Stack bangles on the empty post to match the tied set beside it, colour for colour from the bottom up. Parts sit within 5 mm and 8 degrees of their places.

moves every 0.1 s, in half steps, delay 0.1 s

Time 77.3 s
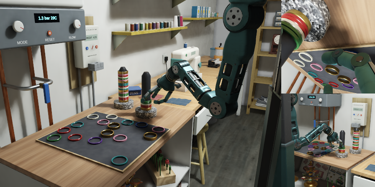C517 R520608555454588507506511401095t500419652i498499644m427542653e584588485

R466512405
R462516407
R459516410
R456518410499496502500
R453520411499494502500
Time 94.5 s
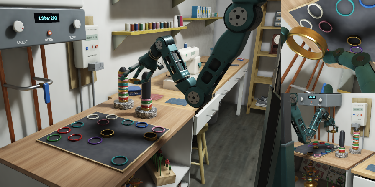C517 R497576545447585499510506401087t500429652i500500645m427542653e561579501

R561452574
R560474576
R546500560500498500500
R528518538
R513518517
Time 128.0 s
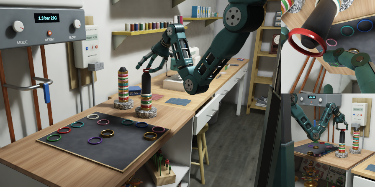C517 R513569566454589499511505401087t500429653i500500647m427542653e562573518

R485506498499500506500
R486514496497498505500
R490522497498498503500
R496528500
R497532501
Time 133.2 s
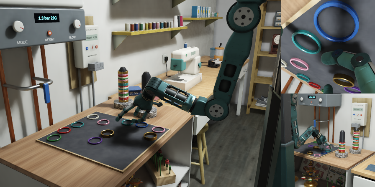C517 R493622529457589513490509401095t500419652i498499644m427542653e576587482

R483500501
R470506503
R463518503501498498500
R468526502
R481526500
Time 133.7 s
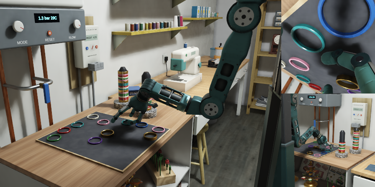C517 R487624530457589513490509401095t500419652i498499644m427542653e572586484

R496520500
R500510500
hold
hold
Rt500512500
hold
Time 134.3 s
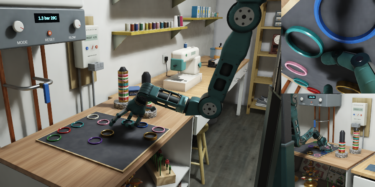C517 R485628530457589513490510401095t500419652i498499644m427542653e570586484

Rt500512500
Rt500514499
Rt500518499
Rt500521500
Rt500523501i497498499
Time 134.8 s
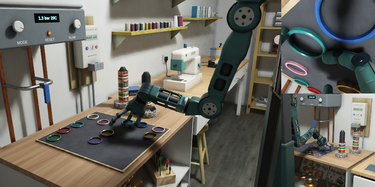C517 R485628530457589513490510401088t500428651i499499644m427542653e570586484

Rt500519503i495497497
Rt500515504i492495495
hold
hold
R500504500
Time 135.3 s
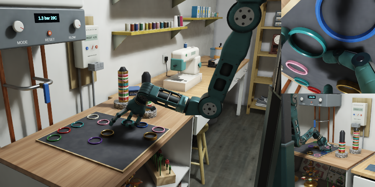C517 R485628530457589513490510401087t500429652i500500646m427542653e570586484

hold
R500498500
R500492500
R499476502
R501456503
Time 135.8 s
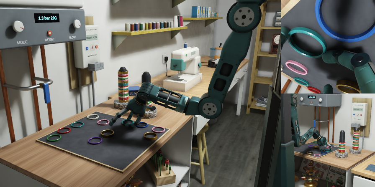C517 R485627530457589513490510401087t500429653i500500646m427542653e570586484

R507432509496498500500
R514416515493494500500
R520406521493490500500
R523404528494488499500
R527406533494488499500
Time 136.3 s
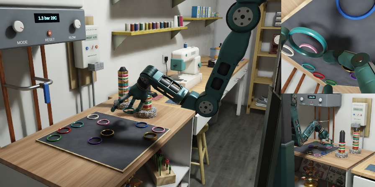C517 R488609533456590508494506400087t500429653i500500646m427542653e568585487

R528408535496488500500
R528410538497488498500
R529410541498490499500
R532412545500490500500
R534416548500492500500
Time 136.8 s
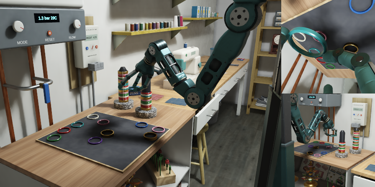C517 R495584542457590500505502400087t500429653i500500646m427542653e559580499

R540424557500494500500
R545436565500496500500
R552458569501496498500
R553480567
R542506551
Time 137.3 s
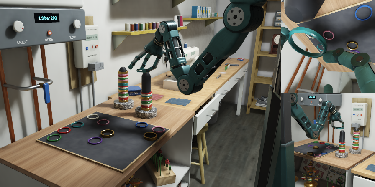C517 R507566558457590498511503401087t500429653i500500646m427542653e556571516

R524522531500500500500
R511520513
R503508502
hold
hold
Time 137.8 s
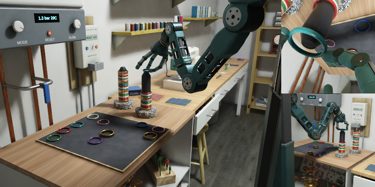C517 R513568566457590497512502401087t500429653i500500646m427542653e561571519

R489506498
R480512495502500501500
R483520494
R492528498
R498536499
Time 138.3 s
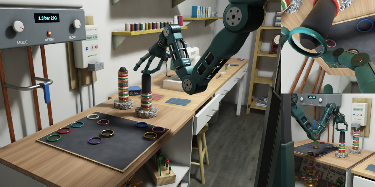C517 R510571565457590498512503401087t500429653i500500646m427542653e561572517

R500544500
R500558500
R500572500
R500574500
R500564500
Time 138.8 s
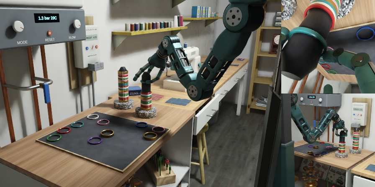C517 R510585565457590498512503401087t500429653i500500646m427542653e566578510

R501546498
R501530498
R500514500
hold
hold
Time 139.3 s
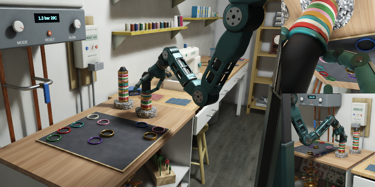C517 R510596565457590498512503401087t500429653i500500646m427542653e570581504

Rt500494500i497498497
Ri496498495
hold
Rt500494500i497498495
Rt500494499i499499498
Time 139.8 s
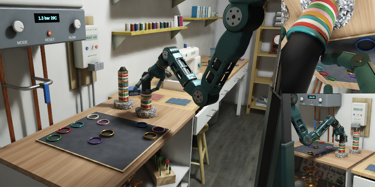C517 R510596565457590498512503401093t500424653i497498642m427542653e570581504

Rt500494499i501500501
Rt500498500i502501503
Rt500501500i502501503
hold
Ri501501502
Ri502501503
hold
R504500500i501500500
R517496503
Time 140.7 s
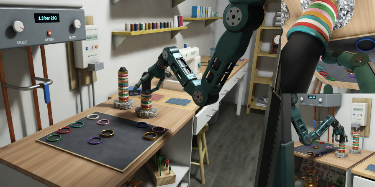C517 R510596565457590498511503401094t500420652i499499645m427542653e570581504

R532490505500498500500i499500498
R540474508502490501500
R532458510503484502500
R487448499503478502500
R438446486505472503500
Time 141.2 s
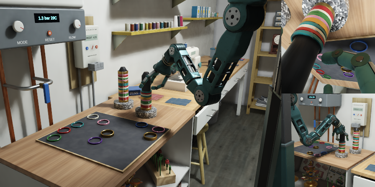C517 R517591567456590497518505402095t500420652i498499644m427542653e572581507

R409454473505474503500
R401468466504480500500
R399476463502486501500
R400484461502488501500
R402492457502490501500
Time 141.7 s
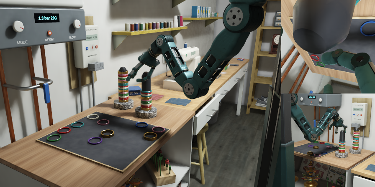C517 R495580560456590491537509408095t500419652i498499644m427542653e559575512

R401498455499490502500
R401506455499492502500
R402512453500494500500
R405520452502496501500
R408528452501496503500
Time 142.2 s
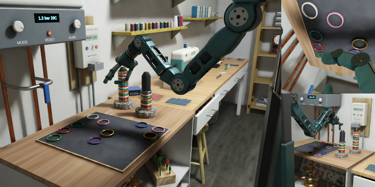C517 R469580548458590487545509411095t500419652i498499644m427542653e545569508

R414540453
R418550453500498500500
R428564457
R437576462501498503500
R453588469501498503500
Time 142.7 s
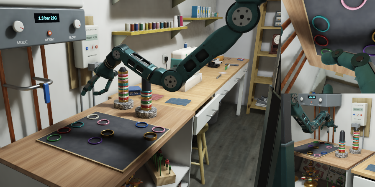C517 R446592535458590486547508412095t500419652i498499644m427542653e535564502

R465592477
R479580485
R488562493502498501500
R497534498
R500510500
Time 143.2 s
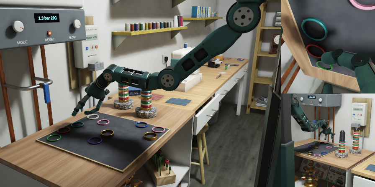C517 R437613529458590485549509413095t500419652i498499644m427542653e532562499

hold
hold
hold
hold
R500506500
R500518500e499518502
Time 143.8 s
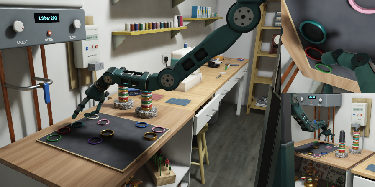C517 R437615529458589486549510414095t500419652i498499644m427542653e532562499

R500530500e499534502
R500536500e500540500
R499528502e500530500
R500514500e500516500
R500502500
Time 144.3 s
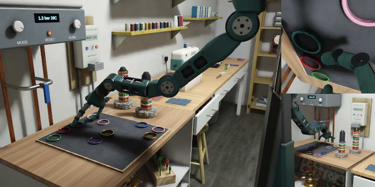C517 R437622529458589486549510414095t500419652i498499644m427542653e532569499

hold
hold
hold
R488502493
R478504487499502502500
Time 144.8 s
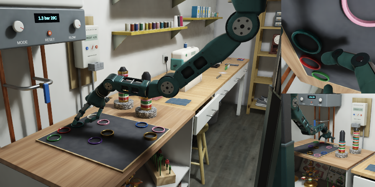C517 R437622529458589486549510413095t500419652i498499644m427542653e532569499

R471514482
R471524482
R481526489
R493524496
R500516500
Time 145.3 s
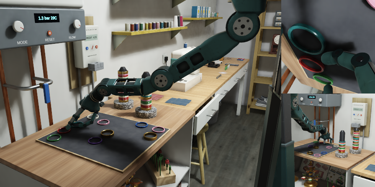C517 R430627525457589486549509413095t500419652i498499644m427542653e525562498

R500504500
Ri500500501
hold
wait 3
R503502499
hold
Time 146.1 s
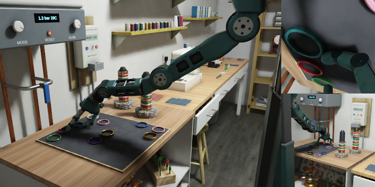C517 R430628525457589486548510413095t500419652i498499644m427542653e524561499

hold
R500500500i502501500
Ri503502500
Rt500513501
Ri503502502
Rt500514500i503502503
Rt500514499i502501504
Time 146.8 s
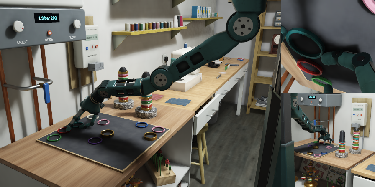C517 R430628525457589486548510413089t500427653i499499643m427542653e524561498

Rt500516499i500500503
Rt500518499i498499501
Rt500519501i495497498
Rt500518503i493496495
Rt500513505i490494492
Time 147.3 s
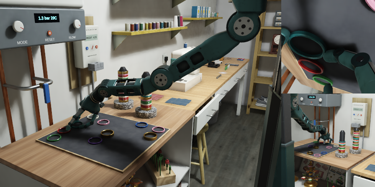C517 R430628525456589486548510413086t500431650i501500647m427542653e524561498

hold
hold
hold
hold
Rt500492499i499500497
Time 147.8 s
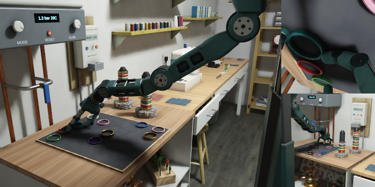C517 R430628525457589486548510413088t500429653i498499645m427542653e525561498

Rt500491499
Rt500489498i500500497
Rt500489497i501501500
Rt500490497i502501502
Ri502501504
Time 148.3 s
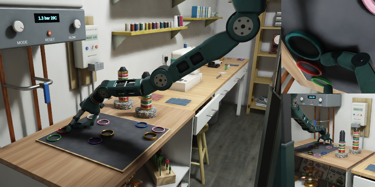C517 R430629525457589486548510413097t500418652i497498642m427542653e524561498

Rt500496500
Rt500499501i501501503
Rt500501501i502501503
Ri502501502
Ri502501501
Ri502501500
Ri502501499
R498500496i503502498
R496500495501500498500
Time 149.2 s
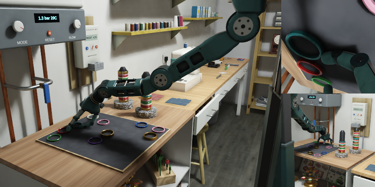C517 R430628525457589486548510413100t500412651i498499644m427542653e524561498

R494500494
R494502494i501501502
Ri498499502
R499502497i494497499
Ri494496499
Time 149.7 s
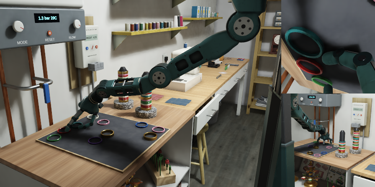C517 R429628524458589486549510413099t500412651i499500642m427542653e523559498

Ri494497499
Rt500503501i500500501
Rt500505501i503502501
Rt500506501i504503501
R499498502
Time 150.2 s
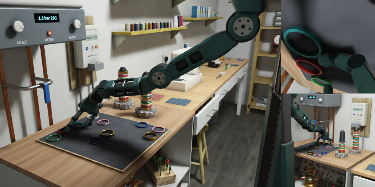C517 R429629524458589486549510413101t500414651i494497643m427542653e523559498

Rt500502501i502501501
hold
Rt500501500
Rt500501500
Rt500511500
Rt500512500
Rt500512500
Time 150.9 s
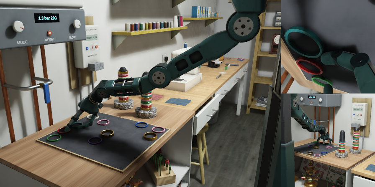C517 R429628524457589486549510413094t500421653i497499644m427542653e523559498

Rt500515499
Rt500518500
Rt500522500i498499498
Rt500524501i496498496
Rt500522502i493496494
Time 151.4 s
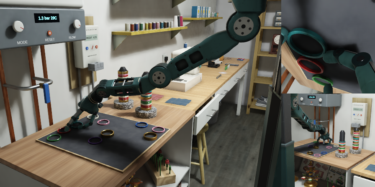C517 R429628524457589486548510413087t500429651i501500646m427542653e522559498

R503506499t500518503i490494492
hold
hold
hold
hold
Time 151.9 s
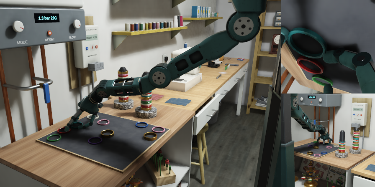C517 R429628524457589486549510413087t500429652i500500645m427542653e523559498

R500492500e499488502
R500478500e499472502
R500464500e499462502
R500464500e500464500
R500476500e500476500
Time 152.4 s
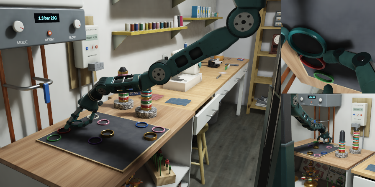C517 R429624524458589486549510413087t500429652i500500645m427542653e523554498

R500492500
R500500500
hold
hold
hold
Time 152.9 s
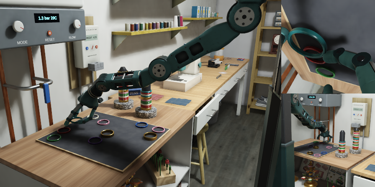C517 R429621524458589486549510413087t500429652i500500645m427542653e523551498

R514484508500502500500
R528468515498504499500
R551456524497506498500
R565444532495508497500
R573438537493508496500
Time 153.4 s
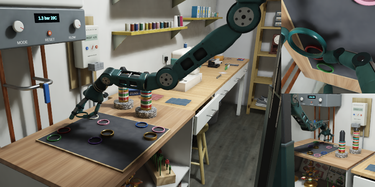C517 R435615527458590487546508412087t500429652i500500645m427542653e530560498

R573434537493508496500
R572434539495510497500
R572434539498510496500
R574432540498508496500
R574432540498508499500
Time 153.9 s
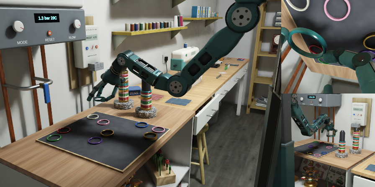C517 R457596538459590486538503407087t500429652i500500645m427542653e541569501

R575436538500510500500
R577438539500510500500
R577438542498510499500
R577440542499510497500
R579442543501512498500
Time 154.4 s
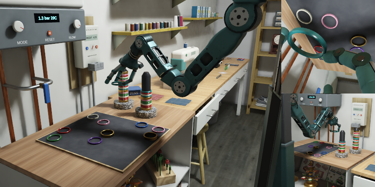C517 R476581547458590489530503405087t500429652i500500645m427542653e548571507

R582446542500512500500
R585452544498514499500
R587458545498514499500
R588468544500514500500
R585482542501512498500
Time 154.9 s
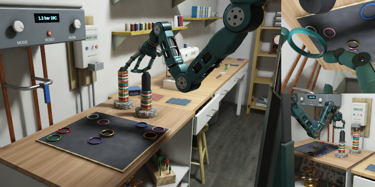C517 R501567560457590494518502402087t500429652i500500645m427542653e553569516

R565502532501508498500
R541518520
R518516509498502499500
R505506503
hold
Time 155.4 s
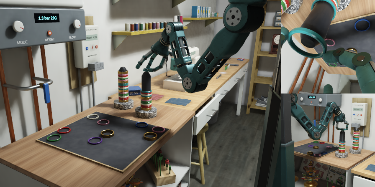C517 R514568566457590497512502401087t500429652i500500645m427542653e561571520

hold
hold
R490506497503500499500
R481514496505500499500
R483522497
R491528499
